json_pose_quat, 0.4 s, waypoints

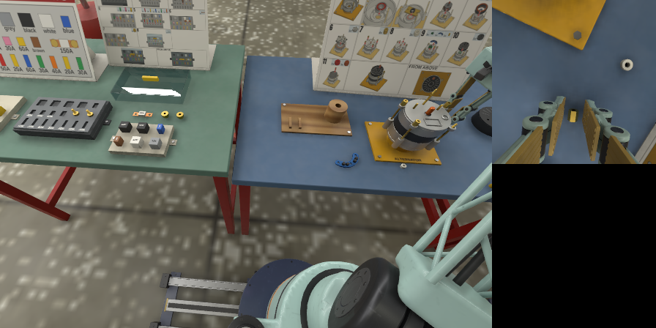R 689 -505 832, 0 0 -100, 96 29 0, 28. Base. Camera 49 214 1443, 53 3 -85, 7 -100 0
{"arm": {"position": [0.689, -0.505, 0.832], "rotation": [0.001, 0.597, 0.802, 0.001], "gripper": 0.028}, "base": [0.000, 0.000, 0.000]}

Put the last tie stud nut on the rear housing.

{"arm": {"position": [0.689, -0.505, 0.822], "rotation": [0.004, 0.597, 0.802, -0.003], "gripper": 0.018}}
